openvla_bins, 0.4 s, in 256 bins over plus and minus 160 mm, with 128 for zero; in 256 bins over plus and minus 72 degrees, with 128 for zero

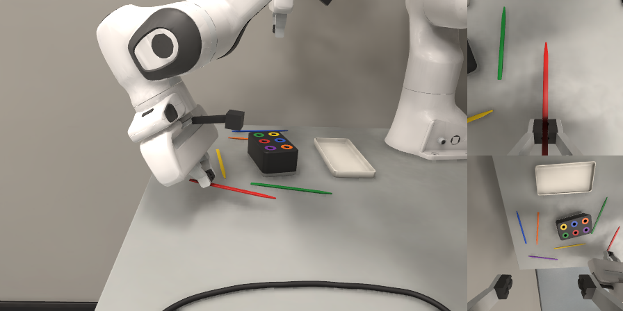R 94 -267 797, -3 92 39, -4 39 -92, 80. L -46 35 635, 47 85 24, -23 38 -90, 6. Camera 1146, 3 -92 -39

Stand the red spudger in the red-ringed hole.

128 128 128 128 128 128 255 147 67 128 142 153 172 0
